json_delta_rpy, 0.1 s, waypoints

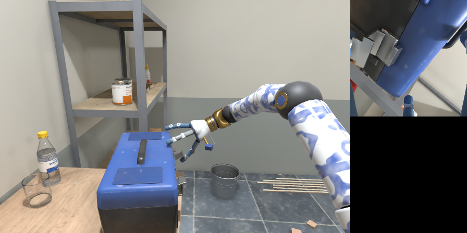R 595 364 1040, -13 88 -46, -6 45 89, 142, tips 0 -83 146, 71 42 146, -71 41 147. Camera -167 301 1385, 95 7 -30, 7 -100 0

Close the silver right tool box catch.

{"arm": {"position": {"x": -3.0, "y": 17.2, "z": 7.4}, "rotation": {"roll": -12.9, "pitch": -1.9, "yaw": 0.0}, "thumb": {"thumb_x": 0.0, "thumb_y": 2.8, "thumb_z": 1.5}, "index": {"index_x": 0.5, "index_y": 0.3, "index_z": -0.4}, "middle": {"middle_x": 0.0, "middle_y": -0.1, "middle_z": 0.1}}}
